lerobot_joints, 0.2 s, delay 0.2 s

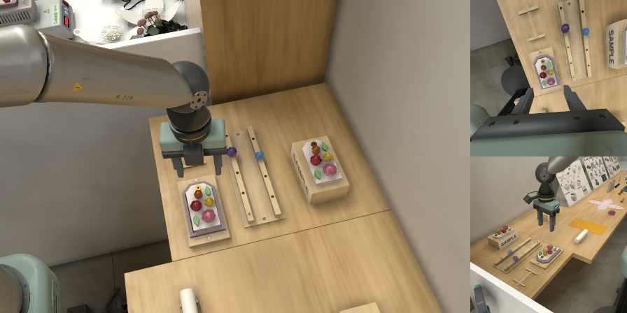R joints 91 20 23 114 -10 48 -52, 182 -424 972, 0 0 -100, -18 -98 0, 60. Torso joints 510. Camera -297 -404 1684, 56 -11 -82, -23 -97 -4
{"j1.pos": 90.8, "j2.pos": 19.6, "j3.pos": 22.8, "j4.pos": 114.0, "j5.pos": -10.1, "j6.pos": 48.3, "j7.pos": -51.9, "grip.pos": 55, "t1.pos": 510.3}

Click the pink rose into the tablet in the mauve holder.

{"done": true}
